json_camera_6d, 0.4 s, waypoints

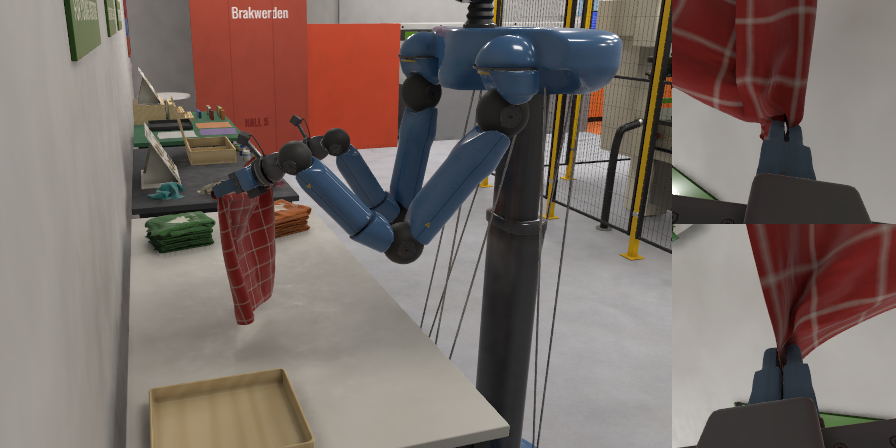R -208 -165 1747, -94 24 25, -17 30 -94, 6. L -273 -80 1485, -82 29 49, -42 28 -86, 2. Base. Camera 800, 0 -95 -31
{"right": {"position": [-0.208, -0.165, 1.747], "rotation": [0.304, 0.922, 0.239, -0.171, 0.299, -0.939], "gripper": 0.006}, "left": {"position": [-0.273, -0.080, 1.485], "rotation": [0.386, 0.916, 0.113, -0.421, 0.284, -0.862], "gripper": 0.002}, "base": [0.000, 0.000, 0.000]}

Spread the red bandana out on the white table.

{"right": {"position": [-0.209, -0.166, 1.747], "rotation": [0.307, 0.920, 0.244, -0.175, 0.306, -0.936], "gripper": 0.007}, "left": {"position": [-0.273, -0.081, 1.485], "rotation": [0.388, 0.914, 0.117, -0.422, 0.289, -0.859], "gripper": 0.002}, "base": [0.000, 0.000, 0.000]}
